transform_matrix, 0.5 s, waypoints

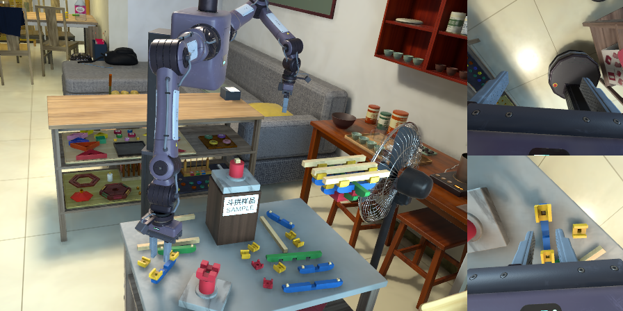R 89 -646 85, 0 0 -100, -97 24 0, 31. L 397 331 290, 0 0 -100, 0 -100 0, 110. Base. Camera 357 -1580 854, -8 91 -41, 99 14 10
right matrix: -0.236 -0.972 0.002 0.089 -0.972 0.236 0.001 -0.646 -0.001 -0.002 -1.000 0.085; gripper: 0.031
left matrix: 1.000 0.000 -0.002 0.397 0.000 -1.000 0.000 0.331 -0.002 0.000 -1.000 0.290; gripper: 0.110
base: 0.000 0.000 0.000

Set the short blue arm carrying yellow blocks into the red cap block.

right matrix: -0.236 -0.972 0.002 0.100 -0.972 0.236 0.003 -0.601 -0.004 -0.001 -1.000 0.066
left matrix: 1.000 0.000 -0.002 0.398 0.000 -1.000 0.000 0.331 -0.002 0.000 -1.000 0.290
